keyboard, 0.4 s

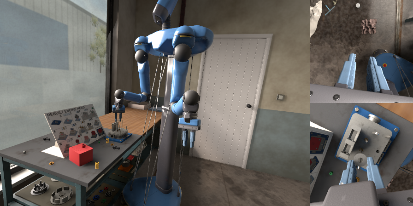R -278 364 1166, -6 98 18, 95 0 31, 24. L 186 300 659, 2 98 -18, -84 11 53, 24. Base. Camera 527, 1 17 99, 100 -8 0

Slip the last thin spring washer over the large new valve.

R> a1 f28 x23
